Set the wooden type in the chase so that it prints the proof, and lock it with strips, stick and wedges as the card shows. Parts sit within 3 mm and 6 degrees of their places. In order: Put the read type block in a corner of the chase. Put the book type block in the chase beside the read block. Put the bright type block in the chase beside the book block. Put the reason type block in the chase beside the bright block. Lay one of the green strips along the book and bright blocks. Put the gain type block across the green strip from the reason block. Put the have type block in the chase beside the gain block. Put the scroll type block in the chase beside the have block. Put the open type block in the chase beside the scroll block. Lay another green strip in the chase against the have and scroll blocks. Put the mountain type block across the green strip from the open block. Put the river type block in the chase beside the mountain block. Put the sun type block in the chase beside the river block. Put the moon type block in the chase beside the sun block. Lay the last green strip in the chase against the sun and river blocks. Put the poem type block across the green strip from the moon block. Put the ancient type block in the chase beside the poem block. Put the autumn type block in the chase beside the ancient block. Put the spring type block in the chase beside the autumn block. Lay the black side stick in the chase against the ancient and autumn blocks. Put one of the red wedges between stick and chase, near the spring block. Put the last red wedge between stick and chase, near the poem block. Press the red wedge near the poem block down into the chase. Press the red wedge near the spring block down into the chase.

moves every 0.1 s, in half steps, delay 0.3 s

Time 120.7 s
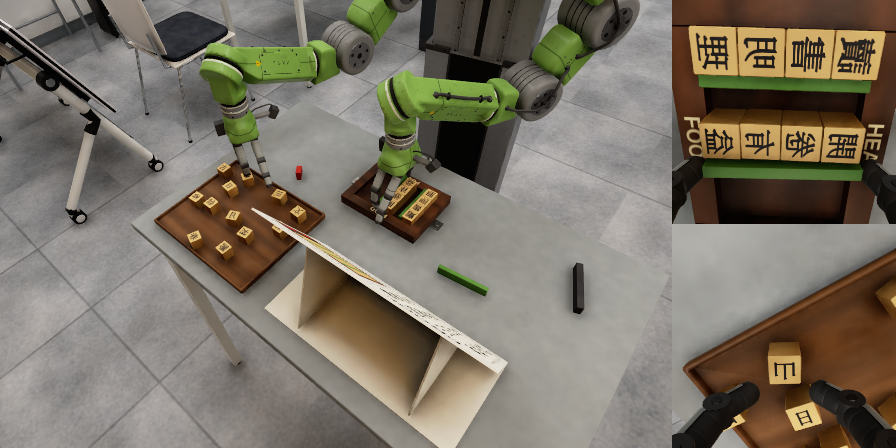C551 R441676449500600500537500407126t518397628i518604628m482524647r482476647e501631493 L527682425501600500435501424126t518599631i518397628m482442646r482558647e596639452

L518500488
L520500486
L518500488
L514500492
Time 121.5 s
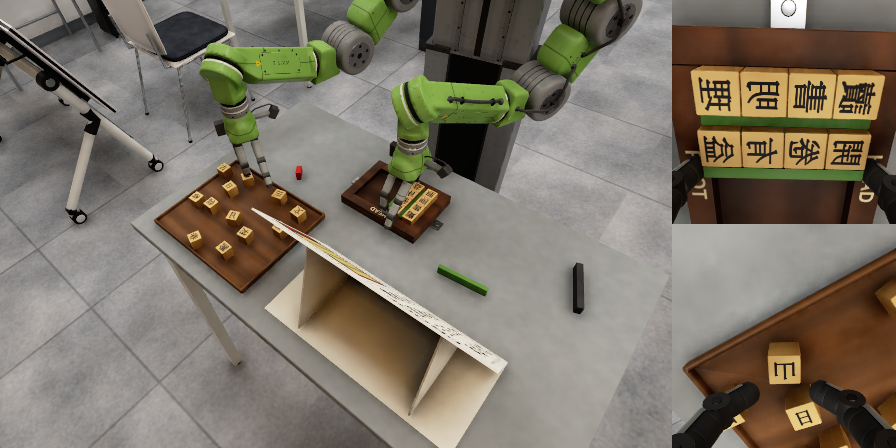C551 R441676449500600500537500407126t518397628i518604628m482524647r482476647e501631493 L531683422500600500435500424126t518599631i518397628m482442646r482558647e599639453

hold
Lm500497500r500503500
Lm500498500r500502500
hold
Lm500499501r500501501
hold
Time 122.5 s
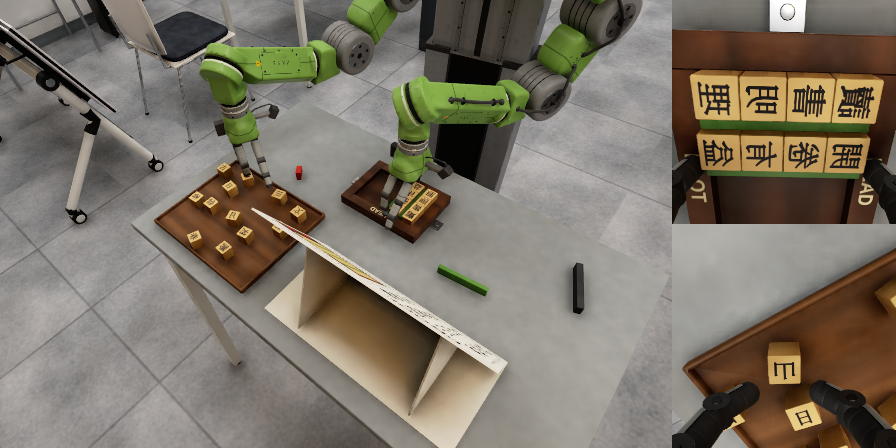C551 R441676449500600500537500407126t518397628i518604628m482524647r482476647e501631493 L532683421500600500435500424126t518599631i518397628m482440647r482561647e599639453

Lm500494499r500507499
Lm500493498r500508498
Lm500495499r500507498
R502500502 L502496502m500499500r500502499
R502510502 L502490502r500498501
R504520500 L502482500m500502501
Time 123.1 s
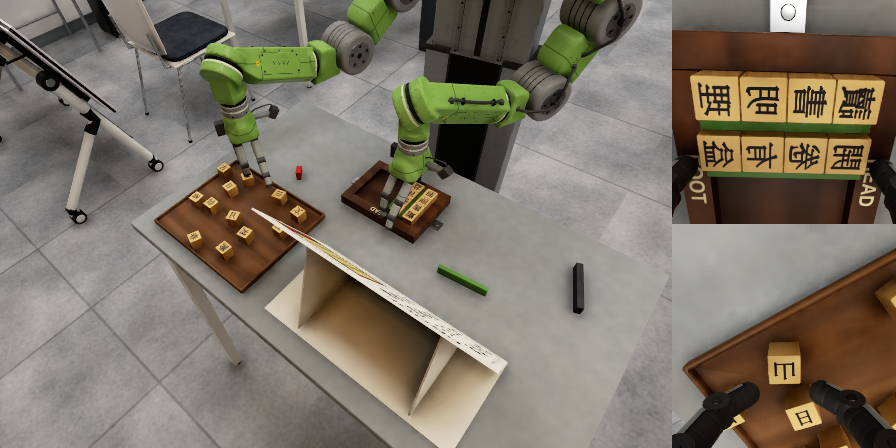C551 R441676449500600500537500407126t518397628i518604628m482524647r482476647e501631493 L532683421500600500435500424126t518599631i518397628m482433646r482569646e599639453

R502526500 L504470498500496500500m500501501r500497501
R502530502 L506460494500492500500
R502524502 L514464478500478500500
R502516500 L525476461500462500500
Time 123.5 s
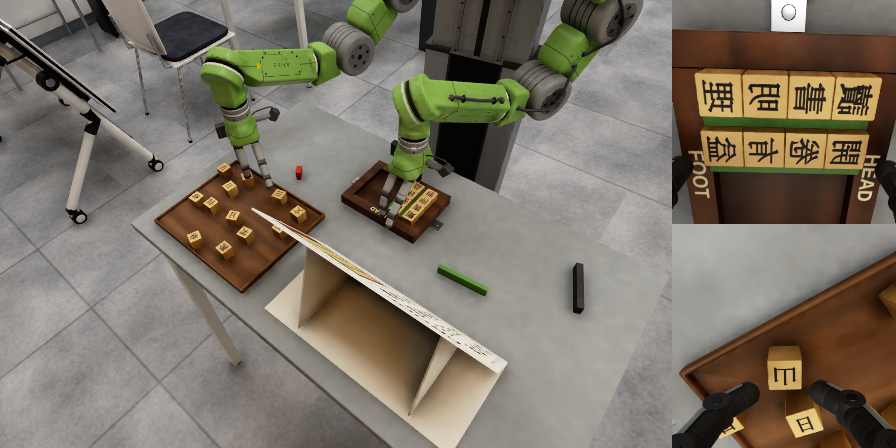C551 R441679449500600500537500407126t518397628i518604628m482524647r482476647e502633493 L532681421500600500435500424126t518599631i518397628m482433646r482569646e599638452

R502506500 L535488445500444500500
L543496431500432500500
L545500425500424498500
L544500423500420498500
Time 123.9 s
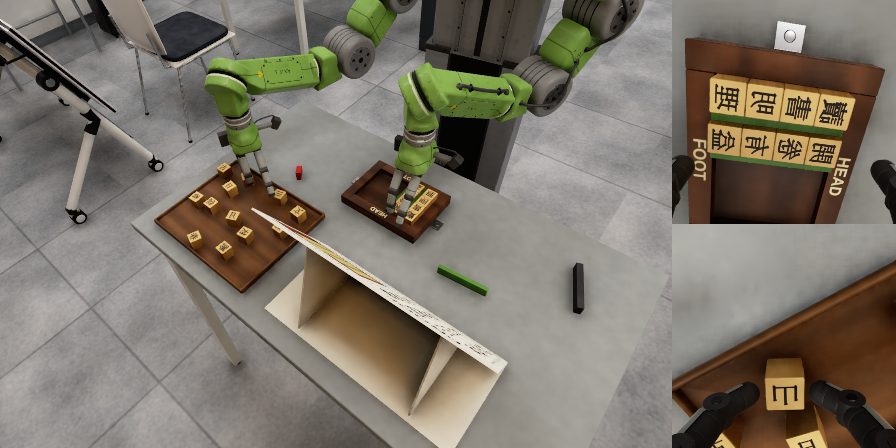C551 R441684449500600500537500407126t518397628i518604628m482524647r482476647e502634494 L534674417500600500448500414126t518599631i518397628m482433647r482567647e599636452

L542500421498420500500
L540498421498420500500
L538500421498420500500
L536504423498422500500
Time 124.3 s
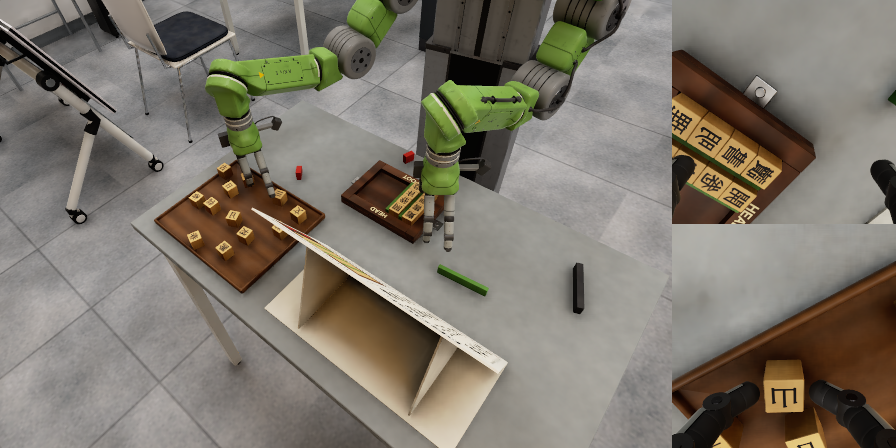C551 R441684449500600500537500407126t518397628i518604628m482524647r482476647e502635494 L543674401500600501501501400126t518599631i518397628m482433647r482567647e598637449

L533510429498428498500
L529512439498438498500
L521510456498456500500
L511504474498474500500
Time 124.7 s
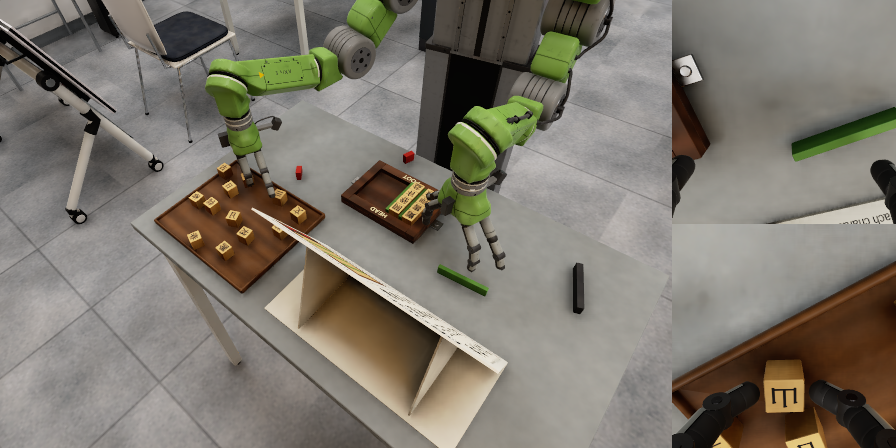C551 R441684449500600500537500407126t518397628i518604628m482524647r482476647e502635494 L552675382500600500563501422126t518599631i518397628m482433647r482567647e594639440

L506500490
L502498498500498500500
Le504472508
L502500502
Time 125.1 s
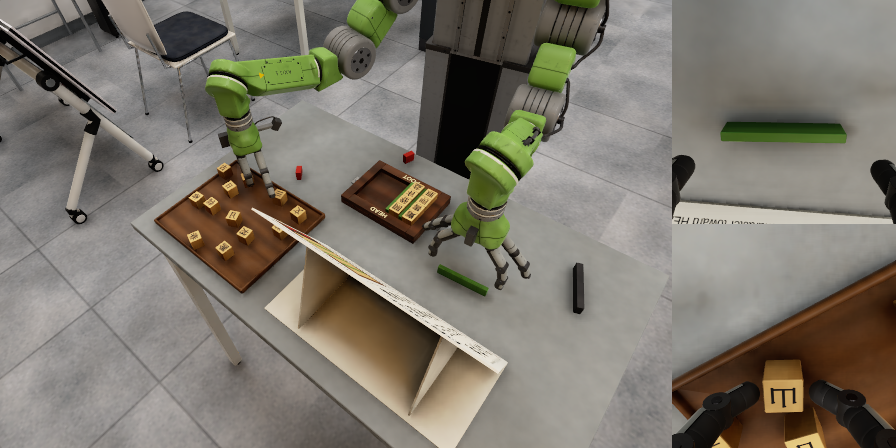C551 R441684449500600500537500407126t518397628i518604628m482524647r482476647e502635494 L556677373500600500583500444126t518599631i518397628m482433647r482567647e593640435

Rt500506505m500495500r500505500
Rt500501501
Rm500495500
Rm500495500r500505500
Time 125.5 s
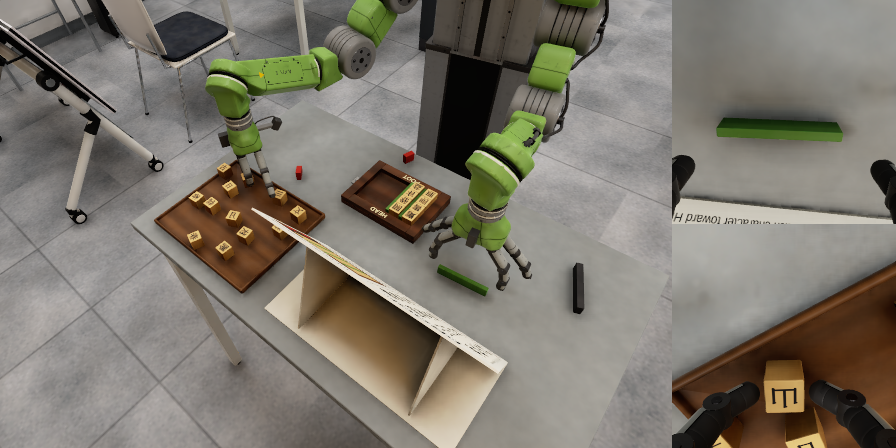C551 R441684449500600500537500407126t518397629i518604628m482524647r482476647e502635494 L556677373500600500583500444126t518599631i518397628m482433647r482567647e593640435

Rm500495500r500505500
Rt500499499m500494499
R502500502m500492498r500506499
Rr500507498
Rr500508497
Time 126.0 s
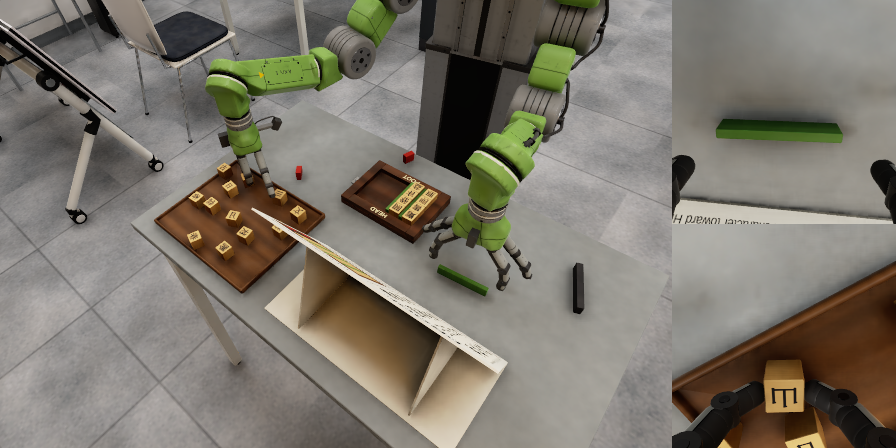C551 R441684449500600500537500407126t518398629i518604628m482519648r482481648e502635494 L556677373500600500583500444126t518599631i518397628m482433647r482567647e593640435

Rm500492497
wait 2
R502490502
R502476500
R502458500
R504448500
R514452492502496500500
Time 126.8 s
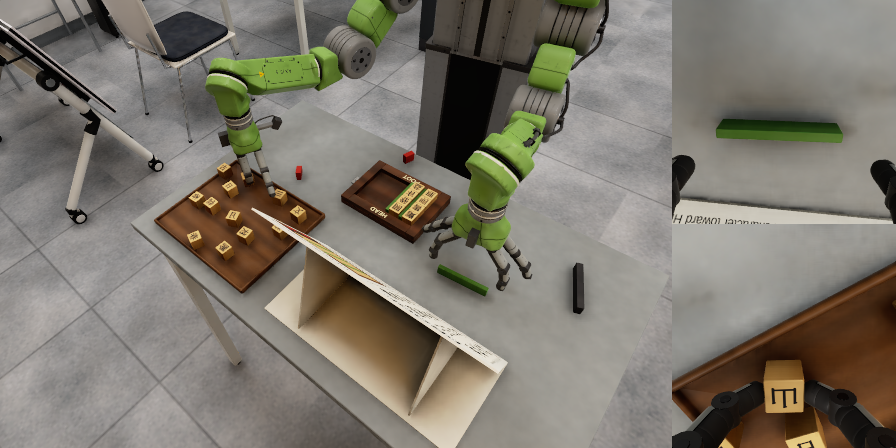C551 R441682449500600500537500407126t518398629i518604628m482519647r482481647e502634494 L556677373500600500583500444126t518599631i518397628m482433647r482567647e593640435

R530464481502494500500
R553480467500490500500
R577494454500484500500
R597500450500480498500
